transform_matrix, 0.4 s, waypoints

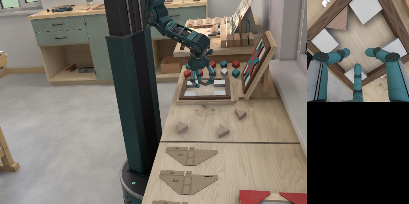R 241 51 64, 2 18 -98, 71 -70 -11, 41, tips 0 -29 152, 25 14 152, -25 14 153. Base. Camera 845 -1175 635, -54 73 -43, 83 55 -11
matrix: 0.708 0.706 0.021 0.241 0.692 -0.699 0.182 0.051 0.143 -0.114 -0.983 0.064; gripper: 0.041; thumb: 0.000 -0.029 0.152; index: 0.025 0.014 0.152; middle: -0.025 0.014 0.153
base: 0.000 0.000 0.000

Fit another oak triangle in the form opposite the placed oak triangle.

matrix: 0.315 0.940 0.129 0.269 0.945 -0.323 0.048 -0.064 0.087 0.106 -0.991 0.062; middle: -0.025 0.014 0.152
